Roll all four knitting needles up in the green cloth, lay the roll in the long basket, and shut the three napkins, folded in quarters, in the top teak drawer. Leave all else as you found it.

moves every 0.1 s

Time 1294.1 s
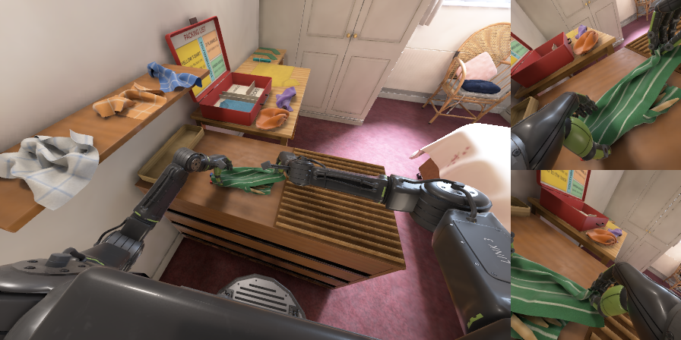C550 R523636364483596523511479597000t515543622i521555625m504555624r487551622l473553609e593575289 L468643362519598495469501405069t515495625i521411626m504411625r487410622l473410609e413616278 E512550

L501508500499500501500t500508500i500493500m500493500r500493500l499493497
L501508500l500496498
L501508500
L501508499
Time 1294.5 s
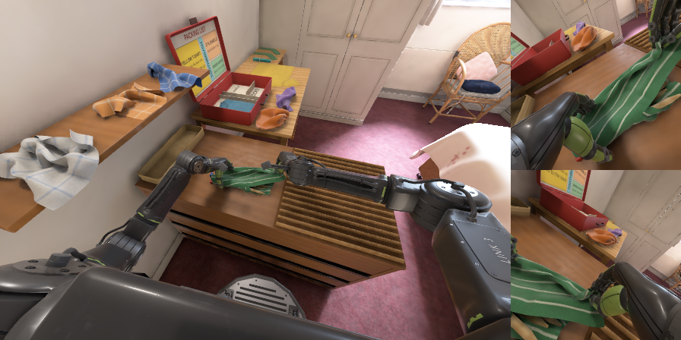C550 R523636364483596523511479597000t515543622i521555625m504555624r487551622l473553609e593575289 L468648362518598494469500405084t515503625i522404626m504404625r487403622l472403606e414616278 E512550

L500507499l500501500
L500505499
L500502499l500501501
hold
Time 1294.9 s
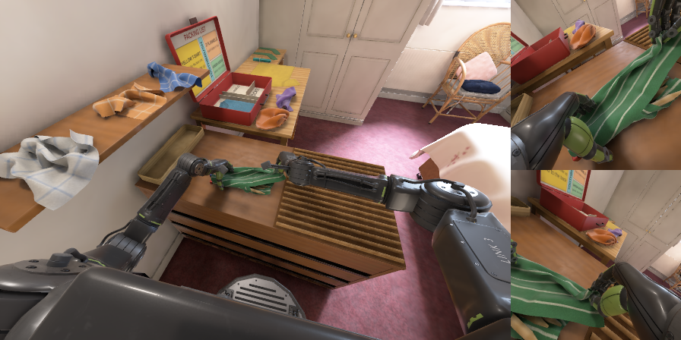C550 R523636364483596523511479597000t515543622i521555625m504555624r487551622l473553609e593575289 L468650362518598494469500405084t515503625i522404626m504404625r487403622l472404606e414617277 E512550

hold
Lt500497500i499503500m500503500r500503500
Li499501500m500501500
Li500502500m500502500r500502500
Lt500498500
L501499499i500502500m500503500r500503500l500503501
Lt500498500i499500500m500501500
L500499498t500495500i500502500m500501500r500504500l500504502
